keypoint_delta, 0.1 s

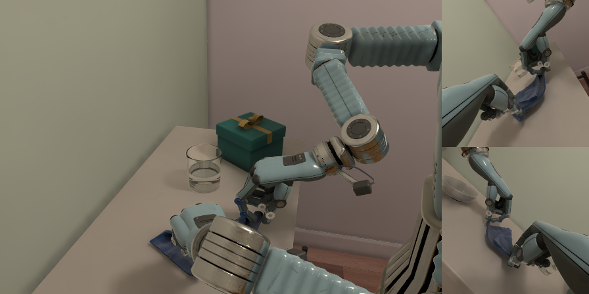R 71 454 589, -12 99 1, -99 -12 7, 0, tips 17 70 128, 18 94 127, 6 68 82, -9 63 71, -21 61 63. L -20 454 485, -3 99 11, 27 12 -96, 0, tips 18 -80 126, 18 -97 128, 7 -69 82, -9 -63 71, -20 -60 63. Camera 513, 0 46 89, 100 0 0

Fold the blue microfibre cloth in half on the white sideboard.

R498496501505500501496499501t499502500i499500500m500501500r500500500l501500500 L499495501499501501499501501t499485494i503519493m500501496r500501496l501500496
